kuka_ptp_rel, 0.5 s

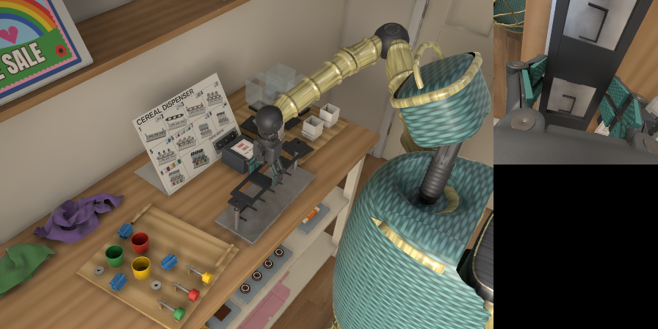R joints 115 51 59 129 96 72 -18, 568 -183 147, -1 0 -100, 100 0 -1, 83. Torso joints 693. Base. Camera -26 795 1229, 42 -61 -67, -81 -59 3

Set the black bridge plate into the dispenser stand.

PTP_REL {A1 -1.70, A2 -0.49, A3 -1.65, A4 -0.13, A5 -2.62, A6 -1.98, A7 0.75}
GRIP(73.4)
